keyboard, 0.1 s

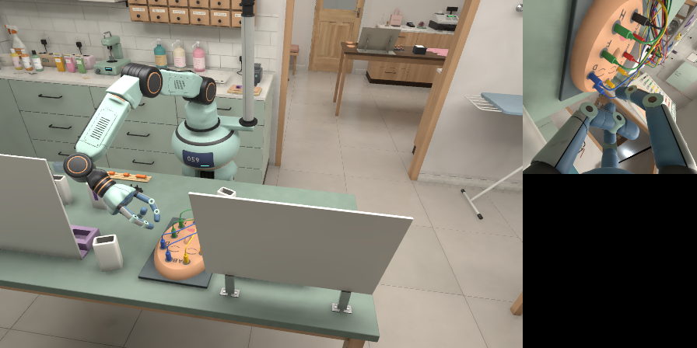R -297 641 717, 79 55 -27, 53 -83 -17, 27, tips 0 28 102, 15 9 147, -15 9 147. Base. Camera 755, 2 54 84, 100 -4 0

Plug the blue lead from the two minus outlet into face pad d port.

> a10 r16 w19 x1
